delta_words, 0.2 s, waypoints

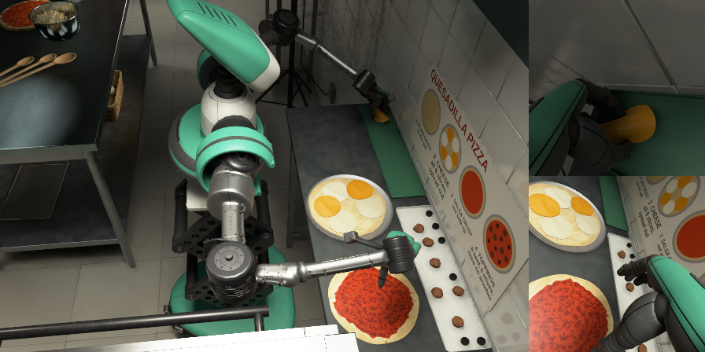R 293 986 628, 2 100 2, 43 -2 90, 96, tips 15 -12 123, 21 106 124, 4 106 125, -13 107 122, -28 104 102. L 412 1143 1379, 2 100 1, -68 2 -73, 30, tips 16 -25 123, 24 -70 125, 6 -69 124, -10 -40 65, -21 -39 59. Base. Camera 1162, 0 73 68, 100 1 0

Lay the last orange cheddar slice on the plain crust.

R right 0t500500500i500500500m500500500r500500500l500500500 L right 0 close 26t500486501i497515498m497515498r500500498l501500497
